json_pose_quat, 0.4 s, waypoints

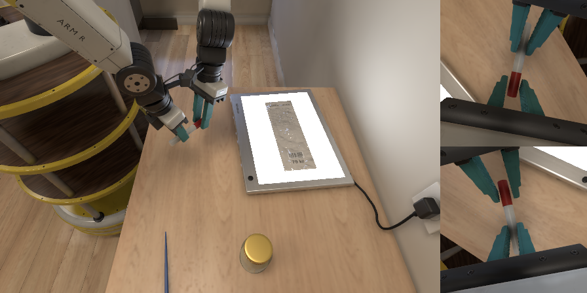R 481 198 117, 0 26 -97, 100 0 0, 16. L 482 272 117, 0 -26 -97, -100 0 0, 25. Camera 876 -18 646, -44 40 -80, 69 72 -1
{"right": {"position": [0.481, 0.198, 0.117], "rotation": [0.093, -0.700, -0.702, -0.091], "gripper": 0.016}, "left": {"position": [0.482, 0.272, 0.117], "rotation": [0.092, 0.700, -0.701, 0.095], "gripper": 0.025}}

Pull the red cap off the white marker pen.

{"right": {"gripper": 0.000}, "left": {"gripper": 0.000}}
